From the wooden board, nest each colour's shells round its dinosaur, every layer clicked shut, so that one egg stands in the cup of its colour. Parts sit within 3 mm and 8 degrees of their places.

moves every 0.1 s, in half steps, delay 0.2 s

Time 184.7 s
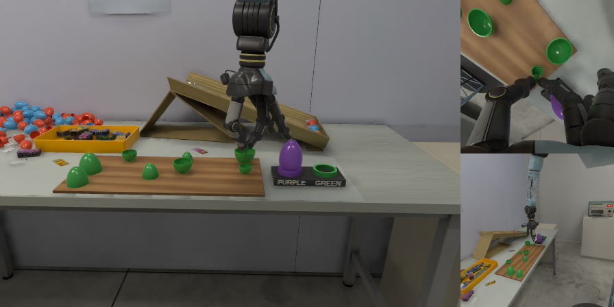C521 R512564444496600497578505562002t500486675i530615664m500511678r470613666e502386411

R501534499
R501532499
R500528500
R500522500
R499514499
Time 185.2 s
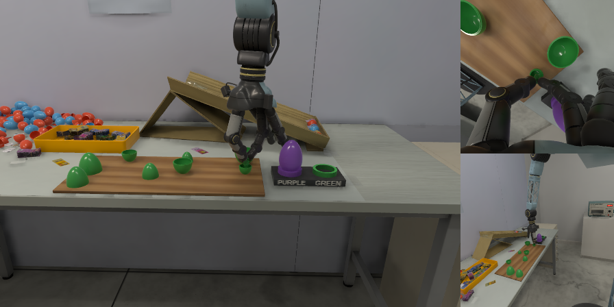C521 R512572444496600497578505562002t500486675i530615664m500511678r470613666e502393411

R500508500
hold
hold
hold
Rt500501500m500498499r500505496
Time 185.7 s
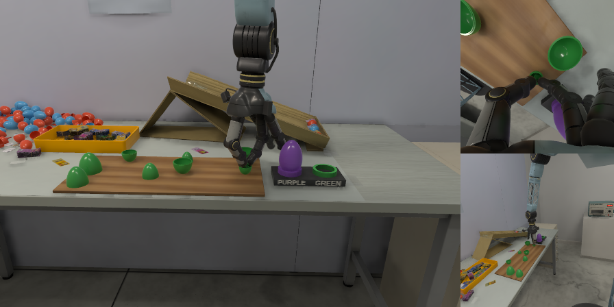C521 R512575444496600497578505562002t500486675i530615664m500511678r470613666e502397411

Rm500499500r500502499
Rt500499500m500501500r500501500
hold
Rt500499500m500501500r500499501
Rt500499500m500501500
hold
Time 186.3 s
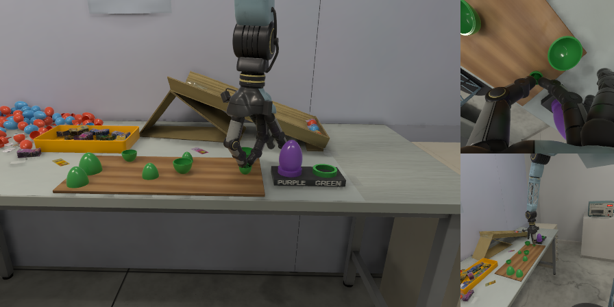C521 R512575444496600497578505562003t500485676i530615664m500512678r470614666e502397411

Ri500502499m500502500r500502498
Ri500505496m500501500r500507495
Ri500507495r500509493
Ri500506495r500509493
Ri500505496r500506495
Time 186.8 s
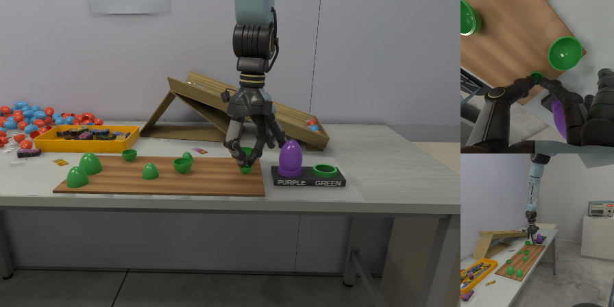C521 R512575444496600497578505562006t500484676i530617663m500513678r470615665e502397411

hold
hold
R499486501t500497500m500503500
R494472503t500493500m500507500
R480458510t500490500m500510500
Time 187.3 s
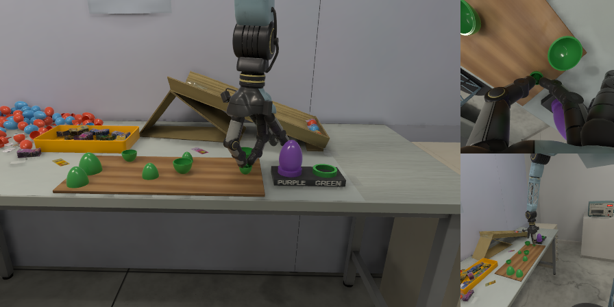C521 R512575444496600497578505562006t500484676i530625657m500514678r470624658e502397411

R458456519499500499500t500488500m500511500r500501499
R425468536500500497500t500490500m500510500
R399486549502500496500t500493500
R380498555
R375500559503500497500
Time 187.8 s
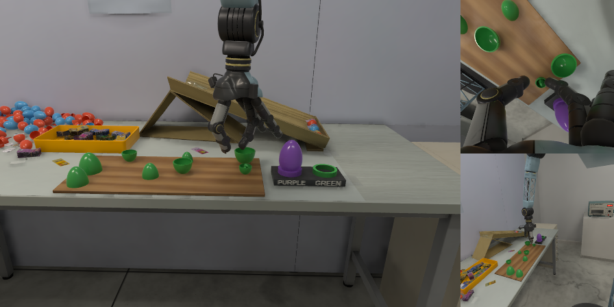C521 R502566449497600498579504562032t500472676i530625657m500527678r470624658e495388416

R386500553503500497500
R406500542
R439500528
R468500516501500499500
R490500504
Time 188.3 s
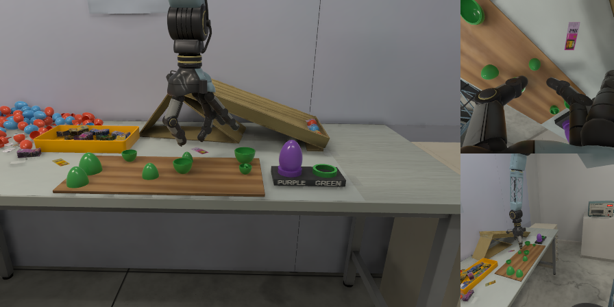C521 R475566462499600499579501562036t500469676i530625657m500529678r470623658e470387429

R496498501
hold
hold
hold
R500510500
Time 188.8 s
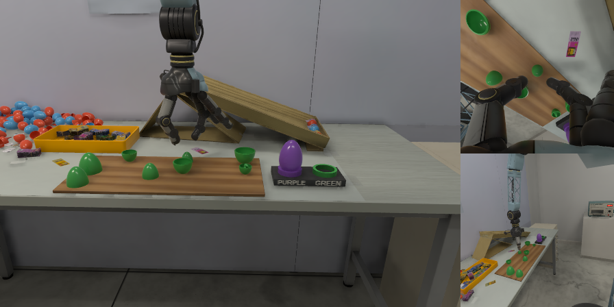C521 R472566463500600500579500562036t500469676i530625657m500529678r470623658e465386431

R500522500
R499536499
R500542500
R499544499
R501538501t500502500m500498500
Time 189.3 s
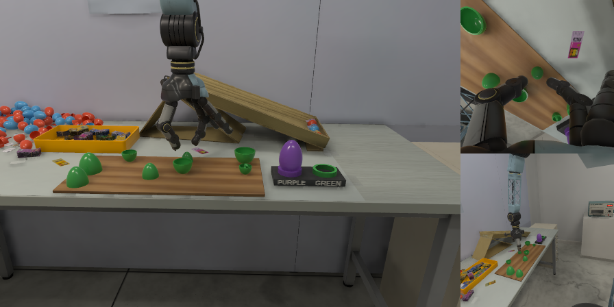C521 R472571463500600500579500562036t500469676i530625657m500529678r470623658e466390431

R500528500t500505500m500494500
R500516500t500509500m500491500
R499508499t500511500m500489500
R500502500t500503500m500496499r500501499
Rt500503499i500496504m500494498r500497502
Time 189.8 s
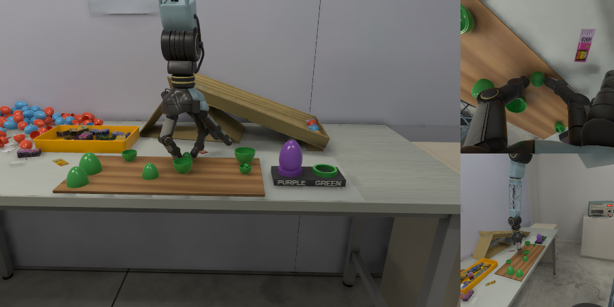C521 R472579463500600500579500562025t500474676i530625657m500523678r470623658e465399430

Ri500493506m500494497r500494505
Rt500506498i500492507m500492497r500494505
Ri500494505m500492498r500497502
Ri500497502
R504496499t500508498m500488497
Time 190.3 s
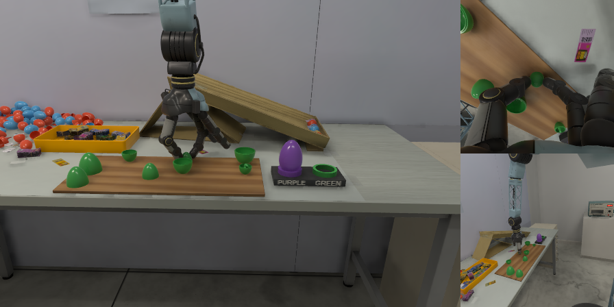C521 R472579463500600500579500562021t500476676i530617664m500521678r470615665e465399430

R509488495t500512496i500498502m500482494r500501499
R526466487t500513496i500494504m500481493r500501500
R549440474i500492505r500499500
R577420460i500493505
R599414448i500493504r500497502
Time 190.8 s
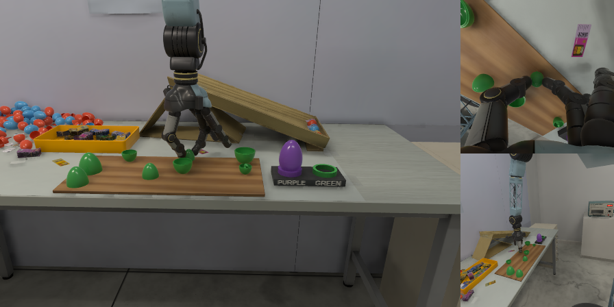C521 R476575461500600500579500562018t500478676i530611668m500519678r470609669e467396430

R612430441i500494503r500493504
R617456439i500498501e606458441
R607486443i500497502r500496502e599490442
R593506453i500496502r500496502
R565518465i500497501r500496502
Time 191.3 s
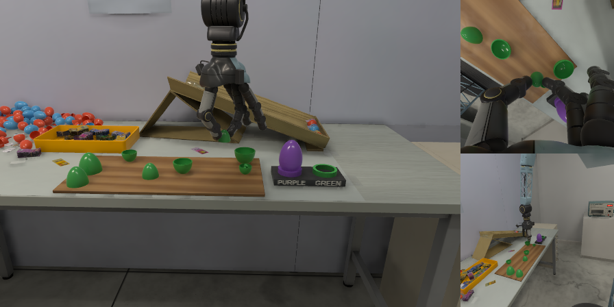C521 R501558448500600501579500562018t500478676i530603673m500519678r470602673e487378420

R538520479
R516514491i500498501r500497501
R506506497i500496502r500497501
hold
Rr500497501
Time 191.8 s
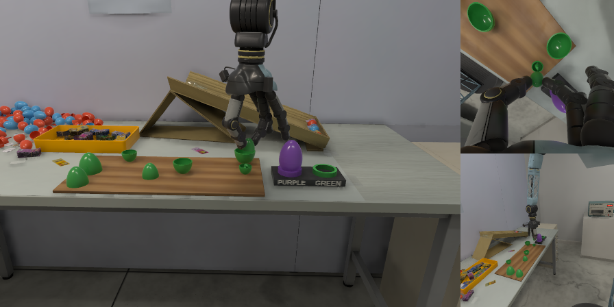C521 R513562442500600500579500562018t500478676i530599675m500519678r470598675e500382412

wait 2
R497506503
R494514508
R492524510
R492528510
R496532504
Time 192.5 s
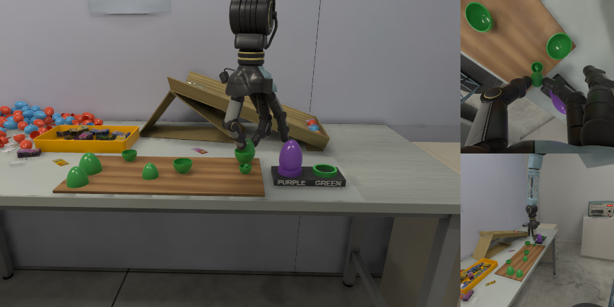C521 R513563442500600500579500562018t500478676i530596676m500519678r470594676e500383413

R497532503
R500530500
R500524500
R499520499
R500516500
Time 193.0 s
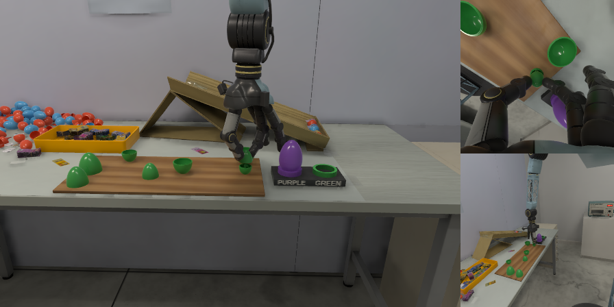C521 R512571444500600500579500562018t500478676i530596676m500520678r470594676e499391414

R500516500
R500516500
R499518499
R499520499
hold
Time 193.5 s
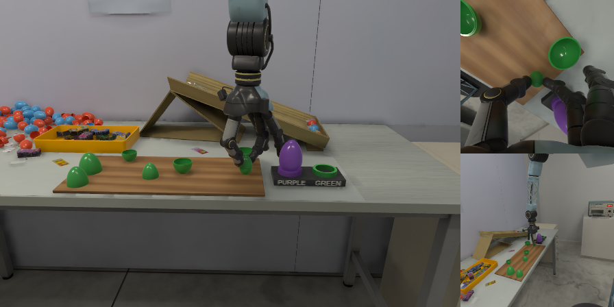C521 R512574444500600500579500562019t500478676i530596676m500520678r470594676e499394414

hold
hold
R500506500t500511496i500499500m500483494
R496492501t500510497m500485495
R480464505t500509497m500487495
R460436509t500508498m500488496
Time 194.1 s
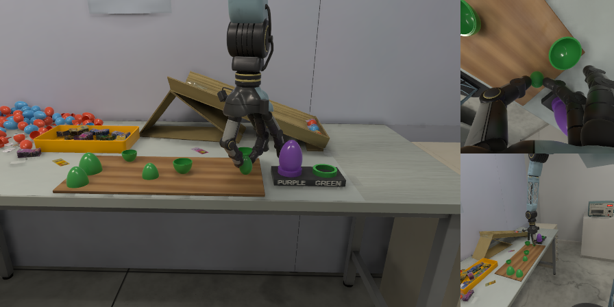C521 R512574444500600500579500562020t500477676i530595676m500520678r470594676e499394413

R428434519
R401456525499498499500t500507498
R378482533m500489497
R370494535
R367500532
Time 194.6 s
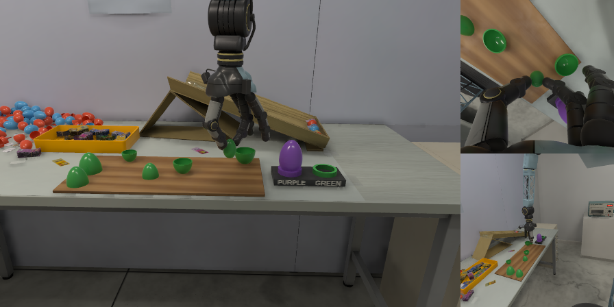C521 R499563447500600501579499562020t500477676i530595676m500520678r470594676e489382420

R371500534m500489496
R370500535
R367500535
R368498534500500503500
R374498534
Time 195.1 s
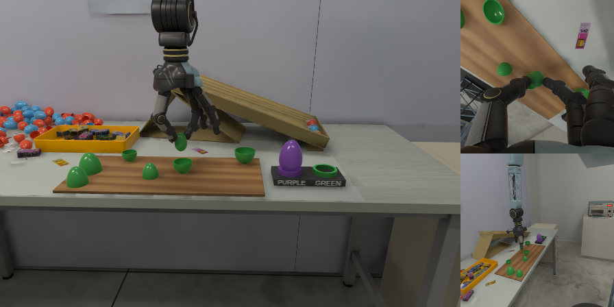C521 R467562456501600500578499562020t500477676i530595676m500520679r470594676e461380432

R390500530
R408500524
R440500514
R469500507
hold
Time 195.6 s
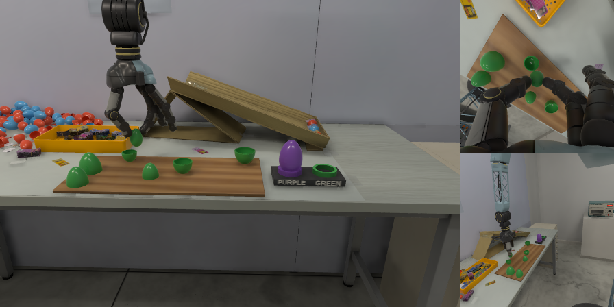C521 R438562463500600500578500562020t500477676i530595676m500520679r470594676e437381436

R499500501
hold
hold
R500500500
hold
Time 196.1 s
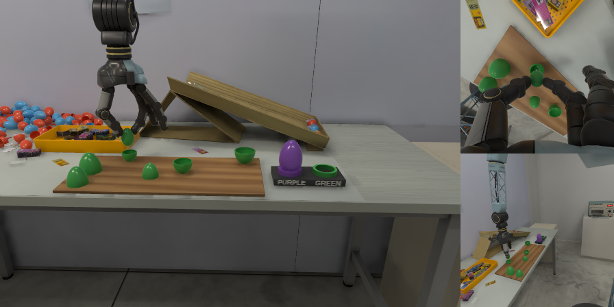C521 R433562464500600500578500562020t500477676i530595676m500520679r470594676e433381437

hold
R499510499
R499520499
R500534497
R501538501
R501538499
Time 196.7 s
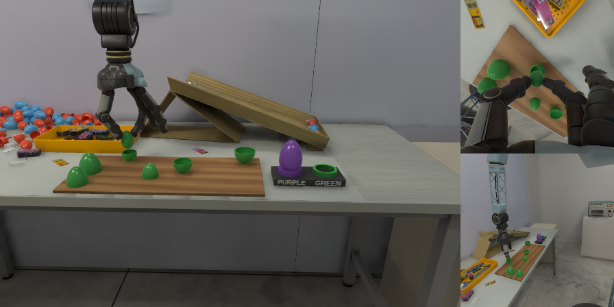C521 R433565464500600500578500562020t500477676i530595676m500520679r470594676e433383437

R500534500
R500524500
R500516500
hold
hold
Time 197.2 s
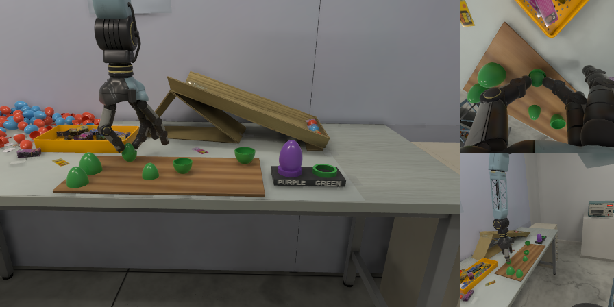C521 R433573464500600500578500562020t500477676i530595676m500520679r470594676e433391437

hold
Rt500505498m500492497
R500500500t500502499m500497499
Rt500499500m500501500
hold
R500498500t500499500m500501500
R501498499t500499500
R503494494500498500500t500497500m500503500
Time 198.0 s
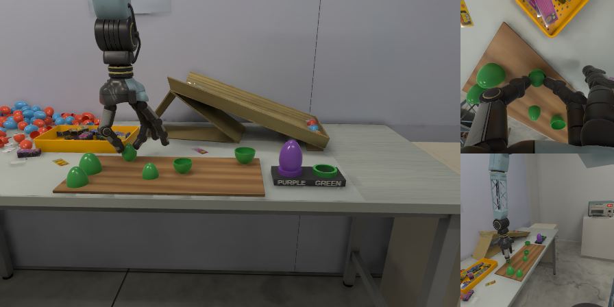C521 R433573464500600500578500562023t500476676i530595676m500522679r470594676e433392437

R509490486500494500500t500498500i500502499m500502500r500502499
R524474467501488499500t500495500i500507497m500505500r500507497
R542464445501480499500t500493500i500516491m500507500r500518490
R560466421500470500500t500492500i500517490m500508500r500520488
R569476410497464500500i500516490r500519488
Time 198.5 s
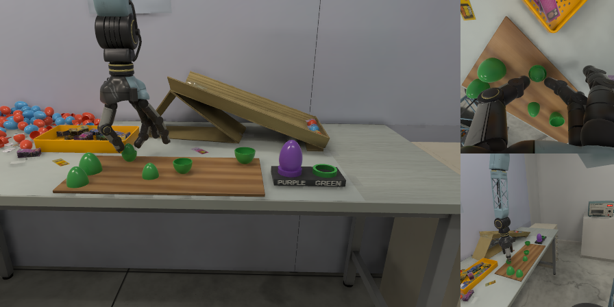C521 R435571461500600500576500565028t500473676i530597675m500525679r470596676e435389437

R565490414497466500500i500514490m500503499r500513491
R553496430500474500500i500511491r500509493
R533502453500484500500i500508494r500505496
R521500475499492499500r500503497
R506500492497496500500
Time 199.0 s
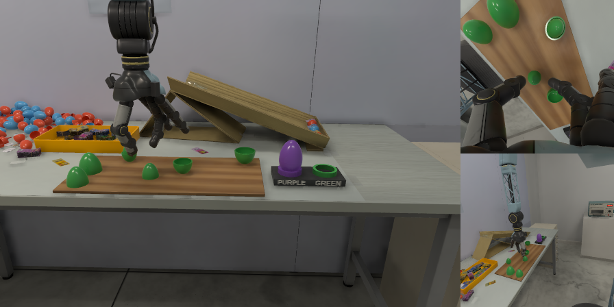C521 R450565442500600501556499583043t500465676i530620661m500532678r470622660e448381435

R502500496i500501499
hold
hold
hold
hold
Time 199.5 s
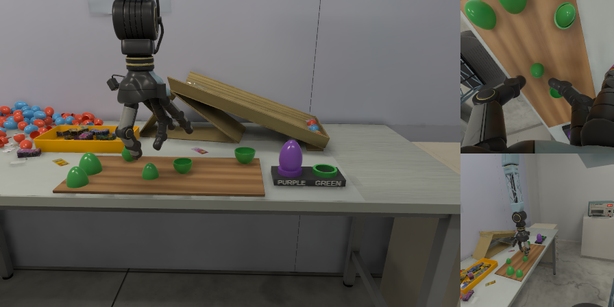C521 R453565438500600500552500585044t500465676i530624657m500532678r470624657e450381434

R500510500
R501522499
R502538496
R501546499
R501548499
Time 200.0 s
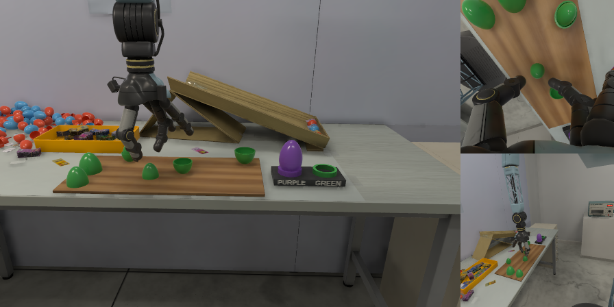C521 R453567438500600500552500585044t500465676i530625657m500532678r470624657e450383435

R500542500t500503499m500499500
R500528500t500506499m500495500
R500516500t500509500m500492501
R501508499t500511500m500490500
Rt500501500i500499501m500498500
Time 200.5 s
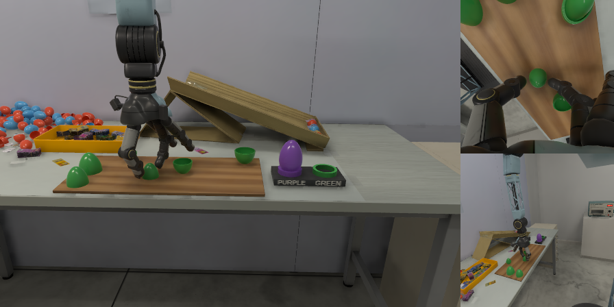C521 R453578438500600499552500585041t500467676i530625657m500531678r470624657e451393435

Rt500502499i500495505m500495498r500495504
R500502500i500493506r500493506
Rt500505499i500493506m500493498r500493506
Ri500493506r500492506
Ri500493506r500492506
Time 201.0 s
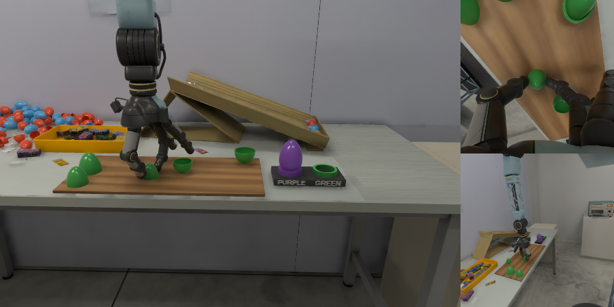C521 R453579438500600500552500585031t500472676i530621660m500526678r470621660e451394434

R497496503t500507498i500495504m500489497r500492506
R494488508500502500500t500511497m500483495r500492505
R483466523500506500500t500512496i500497502m500482494r500492505
R467438544500514500500i500497502r500493504
R449424568500520500500t500512496i500497502r500492504
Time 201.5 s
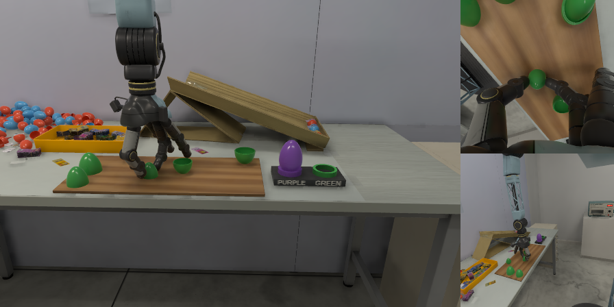C521 R453578439500600500553500585028t500473676i530613667m500525678r470610669e450393435

R434428585500524500500i500496503r500493504
R432450589500524500500i500496503r500494503
R437474582500522500500i500497502r500495502e450488505
R453496559500518500500i500499500e466510504
R474508534e483514502
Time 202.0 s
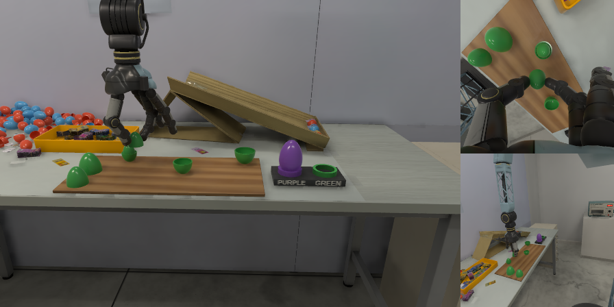C521 R440563455500600500566500575027t500474675i530608670m500524678r470599675e439380436

R491510514500504500500e490512501
R497506506
hold
hold
hold
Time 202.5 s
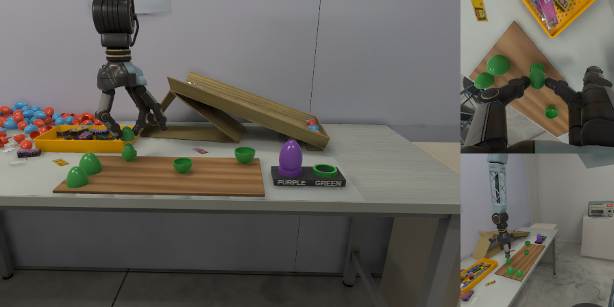C521 R434563464500600500572500569027t500474675i530601674m500524678r470595676e434382437

hold
R500508500
R500516500
R500526500
R501530501
R501530499
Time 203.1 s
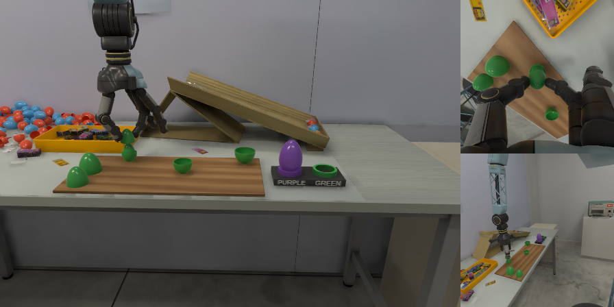C521 R433566464500600500572500569027t500474675i530601674m500524678r470595676e434384437

R501526499
R500520500
R500518500
R500516500
R500514500
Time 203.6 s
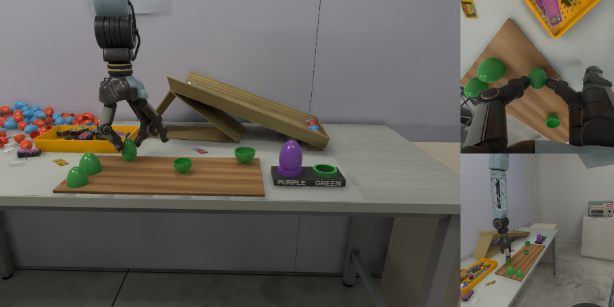C521 R434572464500600500572500569028t500474675i530601674m500526678r470595676e434390437

R500516500
R500518500
R500518500
hold
hold
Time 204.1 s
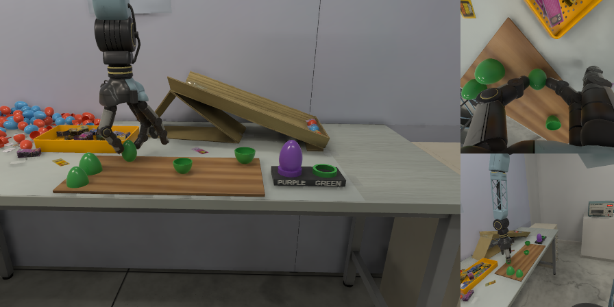C521 R433573464500600500572500569029t500473675i530601674m500526677r470595676e434392437

R504512496t500510498m500484496r500499501
R515504492t500509498m500486497
R536486480t500508498m500487497
R564466469m500488497
R588448457t500507498
R604440448m500489497
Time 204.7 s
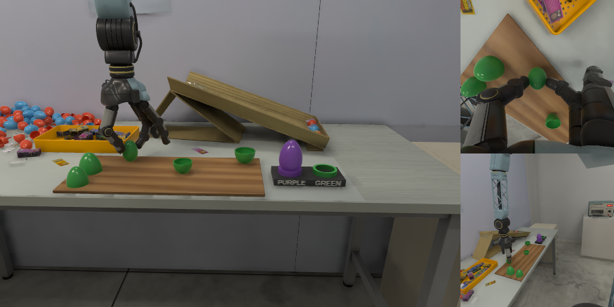C521 R436572462500600500572500569029t500473675i530601674m500526678r470595677e436390437

R612450444
R610466446
R596484453
R577494460t500506499m500490497
R548500475500502500500
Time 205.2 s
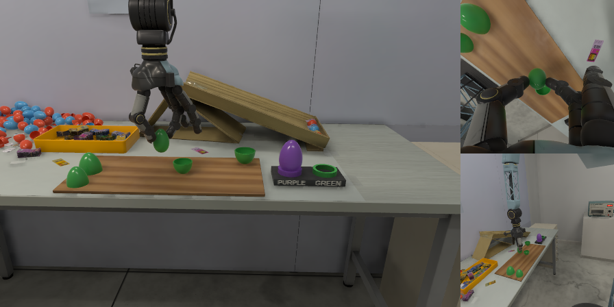C521 R461560450500600501572499569029t500473675i530601674m500526678r470594677e457377432

R525500488
R507500496
hold
R501500499
hold
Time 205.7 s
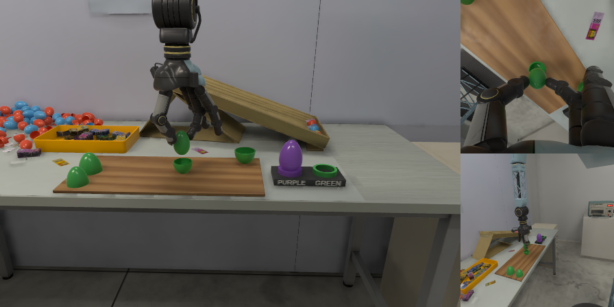C521 R472560444500600500573500569030t500473676i530601674m500526678r470594677e468376429

hold
hold
R500510500
R500522500
R500538500
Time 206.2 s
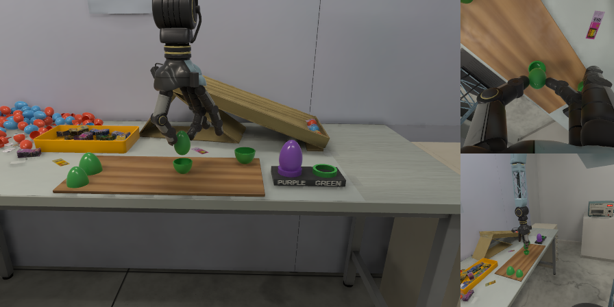C521 R473560444500600500573500568030t500473676i530601674m500526678r470594677e468376429

R500544500
R500544500
R500536500
R500526500
R500516497
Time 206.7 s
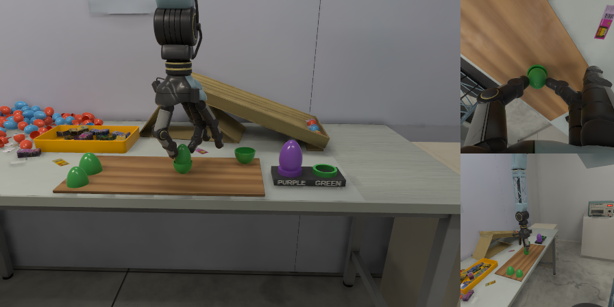C521 R473569444500600500573500568030t500473676i530601674m500526678r470594677e468385430

R500508500
hold
hold
R500500500t500505499i500506497m500492498
Rt500502500i500502499m500497500
Rt500499500i500499500m500501500
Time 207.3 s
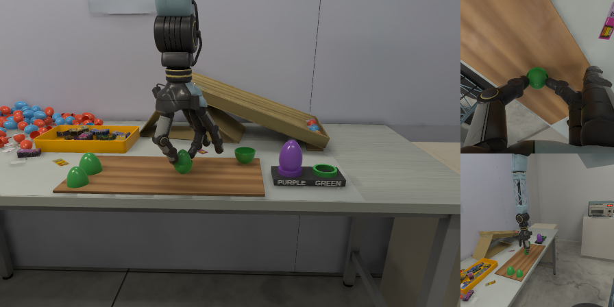C521 R473572444500600500573500568030t500473676i530601674m500526678r470594677e468389430

R500500500i500497502
Rt500499500m500501500
R500498500t500499500i500497502m500501500
R500488500t500496500i500504498m500503500r500506497
R500476500t500497500i500506497m500501500r500507497
R494454500t500495500i500510494m500504500r500513493
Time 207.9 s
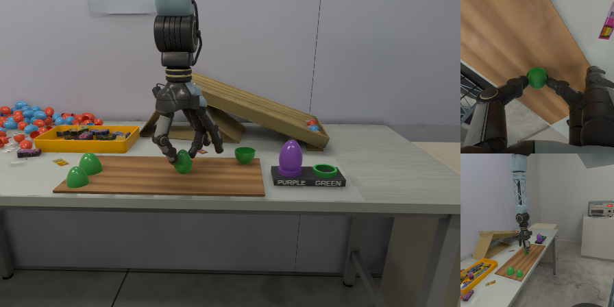C521 R473572444500600500573500568033t500471676i530601675m500528678r470594677e468388430

R483440494t500493500i500512491m500506500r500516490
R458450490t500493500i500511492m500507500r500516490
R427474480i500511492r500516489
R397492473i500511491r500511491
R377498469i500508493r500506494
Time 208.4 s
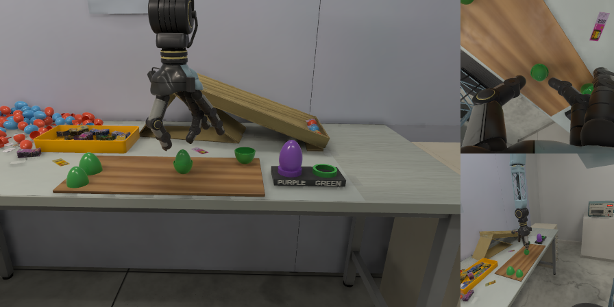C521 R469561443500600501573499569047t500464676i530613667m500534678r470612667e465377430

R369500466r500505496
R367500464499498501500r500505496
R367500464i500502499
R370502464r500504497
R383512469
